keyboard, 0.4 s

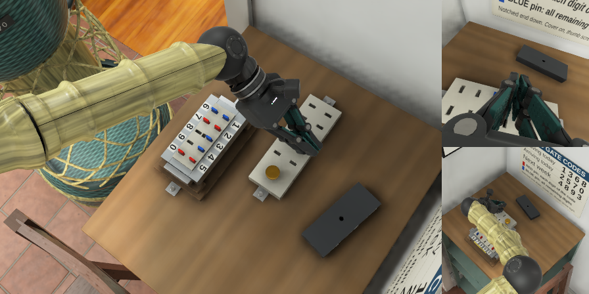R 64 796 305, 59 67 -45, -61 0 -79, 3. Camera 858, -11 93 36, 99 11 0

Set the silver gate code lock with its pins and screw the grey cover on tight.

> a9 r43 w2 x3
